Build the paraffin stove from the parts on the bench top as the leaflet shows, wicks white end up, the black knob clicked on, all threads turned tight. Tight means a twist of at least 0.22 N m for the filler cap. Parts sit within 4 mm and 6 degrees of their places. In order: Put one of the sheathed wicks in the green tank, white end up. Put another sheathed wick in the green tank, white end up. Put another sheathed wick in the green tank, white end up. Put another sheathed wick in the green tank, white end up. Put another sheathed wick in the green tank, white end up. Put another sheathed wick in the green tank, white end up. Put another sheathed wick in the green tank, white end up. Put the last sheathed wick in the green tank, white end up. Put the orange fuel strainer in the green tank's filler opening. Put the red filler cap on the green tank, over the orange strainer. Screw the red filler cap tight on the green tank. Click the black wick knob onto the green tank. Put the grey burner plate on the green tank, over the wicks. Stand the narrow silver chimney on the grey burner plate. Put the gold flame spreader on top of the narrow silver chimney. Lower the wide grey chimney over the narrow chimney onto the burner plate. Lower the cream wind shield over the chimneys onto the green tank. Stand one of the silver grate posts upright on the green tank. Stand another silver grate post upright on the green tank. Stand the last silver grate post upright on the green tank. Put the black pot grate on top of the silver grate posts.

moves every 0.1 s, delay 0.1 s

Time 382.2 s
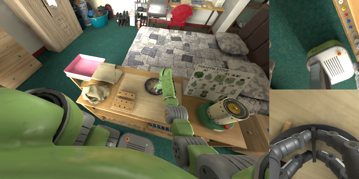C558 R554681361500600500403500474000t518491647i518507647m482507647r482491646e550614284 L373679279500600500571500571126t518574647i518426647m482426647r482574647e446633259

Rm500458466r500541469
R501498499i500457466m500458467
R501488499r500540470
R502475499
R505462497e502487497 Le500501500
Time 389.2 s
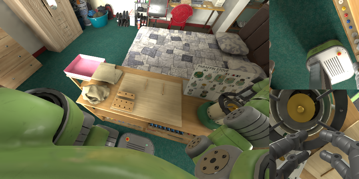C558 R646609308498600499418498443016t519484647i518516646m482516646r482484646e591573263 L373679279500600500571500571126t518574647i518426647m482426647r482574647e445634259

hold
hold
hold
hold
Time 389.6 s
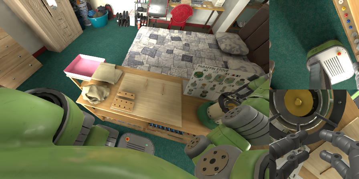C558 R644609310498600500418498443016t519484647i518516646m482516646r482484646e589573265 L373679279500600500571500571126t518574647i518426647m482426647r482574647e445634259

R499499499
R498499500
hold
R498499499
hold
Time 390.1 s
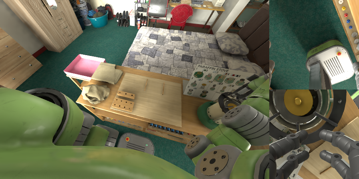C558 R644609310497600500418498443016t519484647i518516646m482516646r482484646e589573265 L373679279500600500571500571126t518574647i518426647m482426647r482574647e445634259

hold
R490504505500498500500
R479508512500497500500
R466512521500495500500
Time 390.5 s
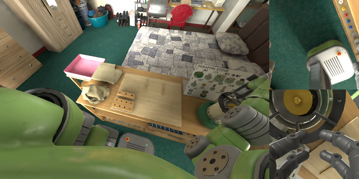C558 R643609310498600500418498443016t519484647i518516646m482516646r482484646e588573265 L373679279500600500571500571126t518574647i518426647m482426647r482574647e445634259

R455514528500493500500
R448513532500492500500
R444511535500492500500
R442508536501491500500
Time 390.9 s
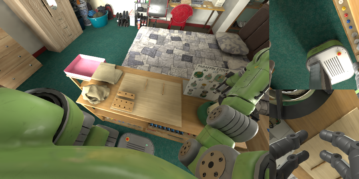C558 R625616322498600499424498435016t519484647i518516646m482516646r482484646e579579268 L373679279500600500571500571126t518574647i518426647m482426647r482574647e445634259

R442505535501491501500
R443500535500491501500
R445495535500491501500
R449493532501492501500
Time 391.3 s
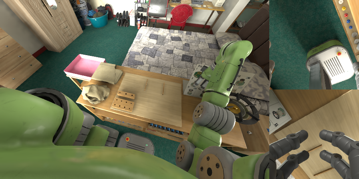C558 R600618338499600499434498425016t519484647i518516646m482516646r482484646e569582274 L373679279500600500571500571126t518574647i518426647m482426647r482574647e445634259

R456491527501493501500
R468492519501495500500
R480494512501497500500
R491496505
